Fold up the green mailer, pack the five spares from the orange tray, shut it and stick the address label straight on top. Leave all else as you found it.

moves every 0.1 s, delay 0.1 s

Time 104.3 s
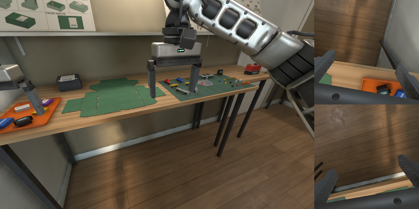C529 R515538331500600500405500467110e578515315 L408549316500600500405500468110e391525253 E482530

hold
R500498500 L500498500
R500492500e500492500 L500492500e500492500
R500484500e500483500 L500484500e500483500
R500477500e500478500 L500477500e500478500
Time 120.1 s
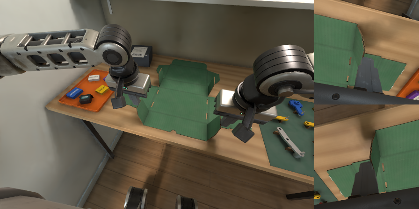C548 R553581303506598520404501528000e620523268 L487580322505598521404499528000e411531305 E509549

R474518508 L527520492
R479521506 L521521494
R483521505 L517521495
R489524504 L512524496
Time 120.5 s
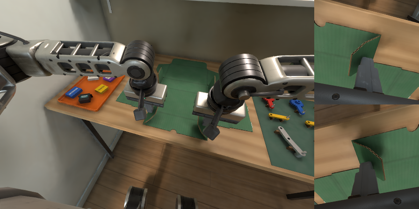C548 R542588306506598520404500528000e610525279 L498587319505598520404500528000e422533310 E509549

R493522503 L508523498
R497514501 L503514499
R500503500 L500503500
R505491498 L495491501
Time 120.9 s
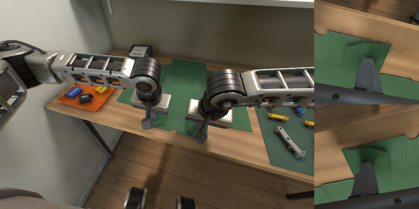C548 R540594307506598520404500528000e607529282 L501594318506598521404500527000e426538311 E509549

R512478496e512485489 L488477504
R520475494e519483482 L479474506
R526483492 L474483507
R527493492 L473494508
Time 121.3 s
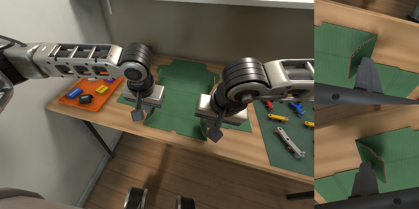C548 R548586304506598520404500528000e614524275 L493586320506598520404500528000e417534308 E509549

R523498493 L477498508
R514501496 L486501504
hold
R500500500
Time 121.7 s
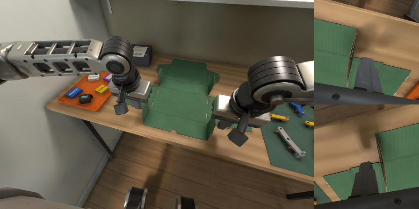C548 R555586303506598520404500528000e620525269 L486585322506598520404500528000e411533304 E509549

hold
hold
R499490507499500503500 L500489497497485498520
R498480514498499507500 L500479492495471496540e503490502
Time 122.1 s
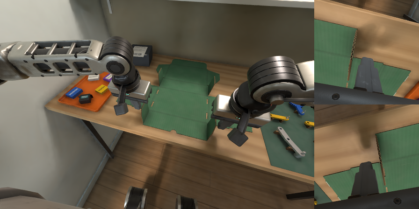C548 R554585303505598519404500528000e619525269 L486585322505598520403500525000e411533304 E509549

R495477517498499509500 L501477491494466496500e504489503
R489482519500500511500 L503481492494466496515e506492504
R477492524502500514500 L504488495495465497500e508496505
R465499529504499517500 L505493497495465498511e510496506
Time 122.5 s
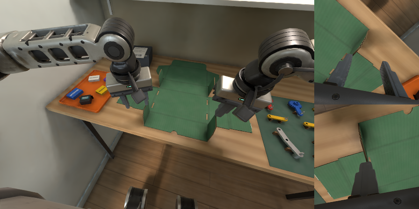C548 R550578311490598518405485527000e620523268 L487577318503599513404507474051e413531306 E509549

R457506532505499519500 L506498499495465498500
R453509534506500521500 L507502500495465499511
R451509535507500522500 L508502500495465499500
R451509534507500521500e484521516 L508503499495466499511
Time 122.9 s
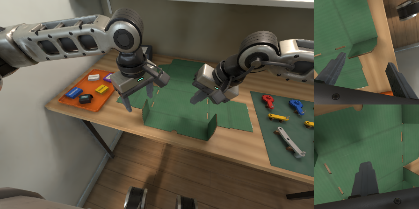C548 R531579325462589525413457524000e615529274 L490575318500600507431505428073e418529308 E509549

R454510532506500520500 L507504499496468499500
R460513528506500518500 L506508500496471499500
R475521519504500512500 L505518501497481499500
R489529509502500506500 L503527501499492499500
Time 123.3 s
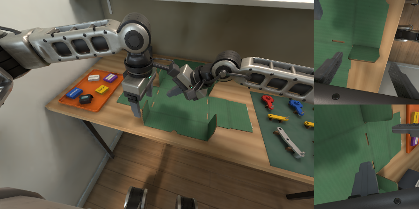C548 R512586338439573531429432520000e606542281 L493580318500600500472500404084e422533310 E509549

R497533503 L502532501
R499532501 L501531503
R500520500 L502516507
R501513499 L502498511
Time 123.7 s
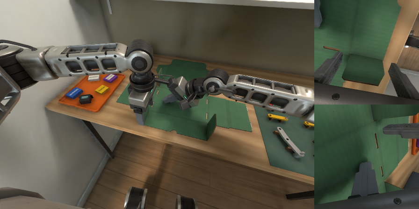C548 R511595340437570533432429518000e604548281 L493592319500600500473500404084e422538310 E509549

L503487512
L503483512
L503480517
L505479522
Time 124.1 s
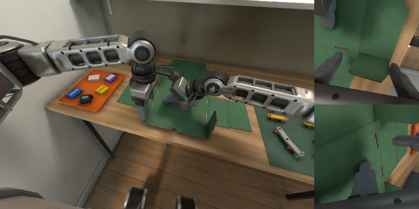C548 R511595340436569533432429518000e605548281 L495586324500600500473500404085e424536311 E509549

L507482528e512485505
L509487532e514487505
L509494535e517495505
L509502534e516499504
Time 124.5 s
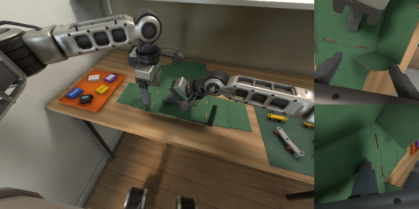C548 R511595340436569533432429518000e605548281 L498579335500600499473499404086e429531313 E509549

L508508530e517502504
L506512525
L504512516
L501511507
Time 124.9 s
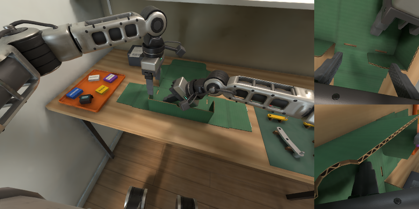C548 R511595340436569533432429518000e605548281 L501580346500600499473499404085e436531315 E509549

L500509503
hold
hold
R500488495
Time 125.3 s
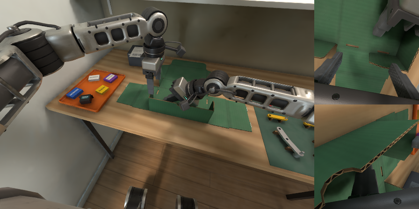C548 R511595340436569533432429518000e605548281 L501581347500600498473498404085e437532315 E509549

R498464491
R496448489
R496452485
R493471475
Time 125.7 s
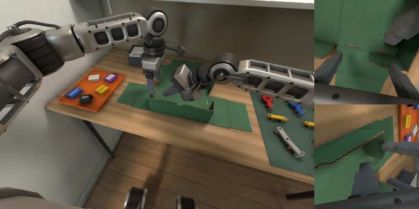C548 R510579336437571532431430519000e607542281 L501580346500600498473498404085e437532315 E509549

R490493468e505492497
R492512476
R496521488 L500507502
R499517496 L500497504
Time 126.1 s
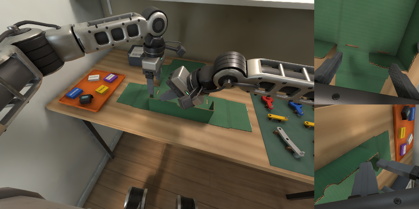C548 R507578325438571532431430519000e608538280 L501580346500600498473498404085e437532315 E509549

L502487509504500499500
R500511499 L507486526507500498500
L513491544509500497500
L516499553510500497500
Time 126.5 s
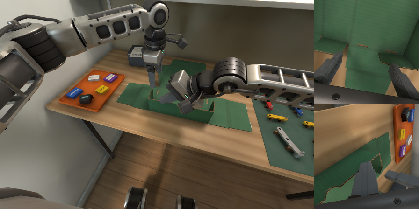C548 R507578324436570533432429518000e609540280 L503576354502600505473505404084e439530315 E509549

L515505551510500497500e530498502
L510519534507500498500e519504500
L504533516
L501542504
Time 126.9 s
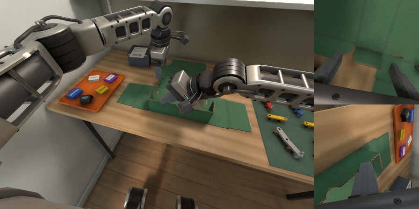C548 R507578324436570533432429518000e609540280 L508581371505599516473516405084e451530316 E509549

L500541499501500500500
L498522494
L496500491
L495487490498500500500
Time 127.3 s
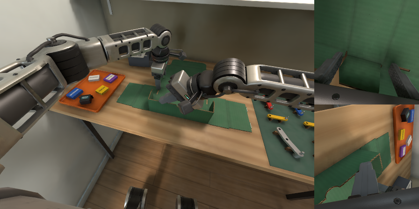C548 R507578324436570533432429518000e609540279 L508593370505598517473517405085e450537315 E509549

L496482488495500501500
L495479484492500502500
L493478478490500503500
L492482471489500503500e491487500
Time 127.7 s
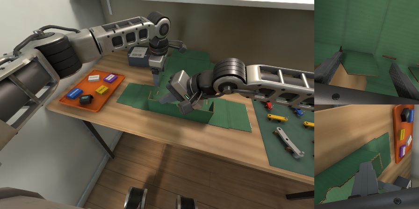C548 R507578324436570533432429518000e609540279 L505583364503600509473510404087e446533315 E509549

L491488467490500503500e489492500
L489497466e483501499
L490505468496500501491e480504498
L491510473
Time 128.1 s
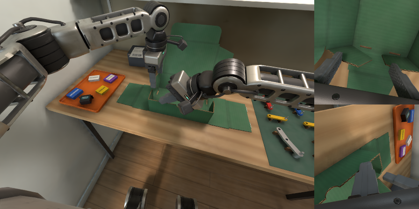C548 R507579324436570533432429518000e609540279 L502578352501600503473503404085e441531315 E509549

L493513480497500501489
L496514490497500501500
L499514496497500501495
L499515497
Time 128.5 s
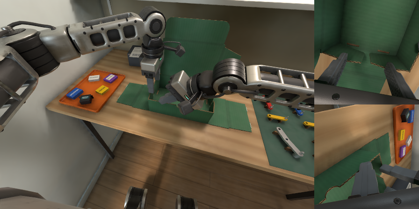C548 R507578324436570533432429518000e609540280 L500580346501600502473502404063e435532314 E509549

L499514498
hold
hold
R504498501498500497500
R511486501497500496500 L499514498498500501500
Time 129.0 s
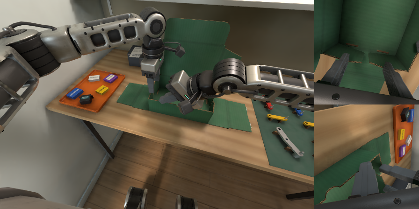C548 R507578324436570533432429518000e609540280 L500580346501600502473502404063e435532314 E509549

R531485501495499492500 L499514498
R549493500493499487500 L500514497
R561501500492499484500 L501514497
R567504499492498483500 L502514497
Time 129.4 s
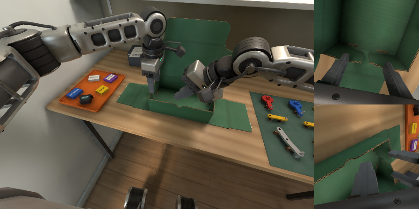C548 R523574324447581527422442523000e614533276 L500580345500600502473502404062e435532314 E509549

R570505499491498483500 L503515497
R570505499491499482500 L503515497
R570505499491499482500e510488484 L503515497
R570505499491498482500e508489487 L502515497
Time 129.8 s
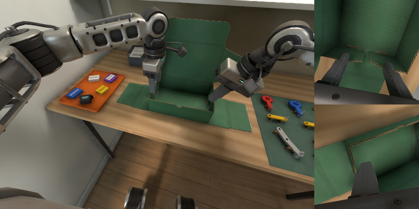C548 R556576323473595513408470527000e623527265 L502580345500600502473502404062e437532315 E509549

R570505499491498482500e507493488 L502515497
R568507499492499483500e506495489 L502515497
R559516498494499487500
R547526497495499491500
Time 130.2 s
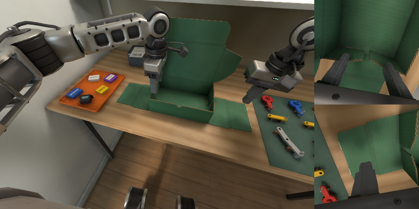C548 R584579322495600503404494526000e625525260 L503580345500600501473502404062e437532315 E509549

R535536496497500494500 L500515498
R524540496
R513534498
R504524500
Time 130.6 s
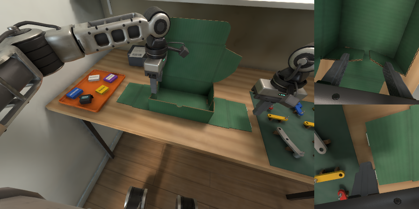C548 R595594321500600500404500526000e627531256 L503580345500600501473501404062e437532315 E509549

R495513502
R490504504
R490497504
R495491502
